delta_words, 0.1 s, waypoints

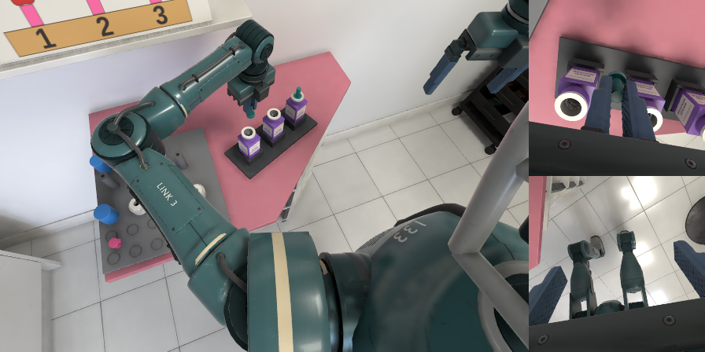R 362 347 352, 0 100 0, 100 0 4, 110. L -33 548 472, -8 99 9, 74 0 68, 12. Base. Camera 705, 1 90 44, 100 -1 0

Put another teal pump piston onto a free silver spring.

R right 0 L right 64 up 25 away 2 tipaway 0 close 3 B500500500
